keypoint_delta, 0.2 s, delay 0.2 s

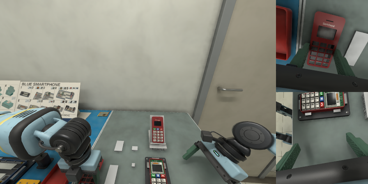R 201 382 189, -56 83 -5, -9 0 100, 109. L -180 413 191, 0 100 0, 100 0 -5, 57. Base. Head 22 22. Camera 437, 0 38 93, 100 0 0

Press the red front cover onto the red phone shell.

R500500500 L534478500495500501504500501
